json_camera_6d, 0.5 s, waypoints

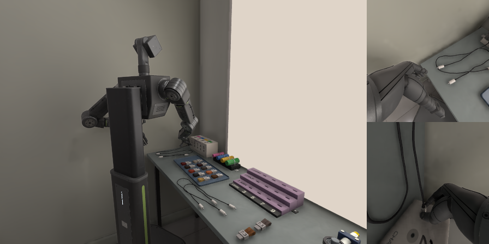R 56 200 1663, 69 53 49, -52 -10 85, 7, tips 12 25 104, 13 52 106, 6 38 53, -8 36 47, -19 35 43. L -292 159 1468, 60 79 -15, 21 -33 -92, 81, tips 13 10 103, 18 -89 104, 3 -90 105, -11 -90 102, -24 -88 86. Base. Camera 574, -2 -98 -19
{"right": {"position": [0.056, 0.200, 1.663], "rotation": [-0.503, 0.840, -0.205, -0.520, -0.104, 0.848], "gripper": 0.007, "thumb": [0.012, 0.025, 0.104], "index": [0.013, 0.052, 0.106], "middle": [0.006, 0.038, 0.053], "ring": [-0.008, 0.036, 0.047], "little": [-0.019, 0.035, 0.043]}, "left": {"position": [-0.292, 0.159, 1.468], "rotation": [0.772, -0.520, 0.366, 0.212, -0.331, -0.919], "gripper": 0.081, "thumb": [0.013, 0.010, 0.103], "index": [0.018, -0.089, 0.104], "middle": [0.003, -0.090, 0.105], "ring": [-0.011, -0.090, 0.102], "little": [-0.024, -0.088, 0.086]}, "base": [0.000, 0.000, 0.000]}

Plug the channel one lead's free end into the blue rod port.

{"right": {"position": [0.025, 0.182, 1.610], "rotation": [-0.611, 0.777, -0.149, -0.394, -0.135, 0.909], "gripper": 0.016, "thumb": [0.013, 0.020, 0.104], "index": [0.012, 0.059, 0.105], "middle": [0.006, 0.038, 0.059], "ring": [-0.008, 0.034, 0.055], "little": [-0.018, 0.033, 0.046]}, "left": {"position": [-0.292, 0.159, 1.468], "rotation": [0.773, -0.519, 0.366, 0.213, -0.330, -0.919], "gripper": 0.081, "thumb": [0.013, 0.010, 0.103], "index": [0.018, -0.089, 0.104], "middle": [0.003, -0.089, 0.105], "ring": [-0.011, -0.090, 0.102], "little": [-0.024, -0.088, 0.086]}, "base": [0.000, 0.000, 0.000]}
